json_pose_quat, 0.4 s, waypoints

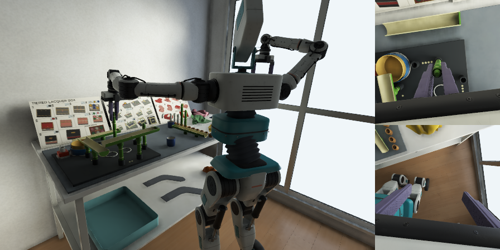R 300 -323 1225, 0 0 -100, 0 -100 0, 128. L 434 626 984, 15 8 -98, 42 -91 -1, 19. Base. Camera -771 600 1285, 90 -34 -28, -34 -94 3
{"right": {"position": [0.300, -0.323, 1.225], "rotation": [0.000, -1.000, 0.001, 0.000], "gripper": 0.128}, "left": {"position": [0.434, 0.626, 0.984], "rotation": [0.022, -0.973, -0.216, -0.084], "gripper": 0.019}, "base": [0.000, 0.000, 0.000]}

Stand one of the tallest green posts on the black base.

{"left": {"gripper": 0.030}}
